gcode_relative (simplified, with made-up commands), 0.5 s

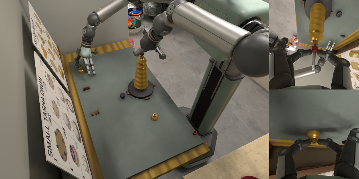R 753 -310 915, 43 31 -85, -52 85 4, 16, tips 0 -18 129, 23 100 132, 0 16 131, -23 102 129. L 450 -34 1156, 11 -52 -85, 96 27 -4, 11, tips 0 16 129, 23 -78 145, 0 -12 131, -23 -89 140. Base. Camera 731 629 1680, -23 -63 -74, -94 34 0

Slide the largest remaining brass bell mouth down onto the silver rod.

T1 G91 G1 X0.1 Y-0.1 Z1.1 A0.0 B0.0 C0.0 S0.0
T1 M100 (thumb) 0.0 1.4 -1.4
T1 M100 (index) 0.0 -0.9 0.9
T1 M100 (middle) 0.0 -7.1 -2.9
T1 M100 (ring) 0.0 -1.2 1.4
T2 G91 G1 X0.3 Y0.5 Z-6.6 A0.0 B0.1 C0.5 S13.2
T2 M100 (thumb) 0.0 9.7 5.1
T2 M100 (middle) 0.0 -14.2 7.5
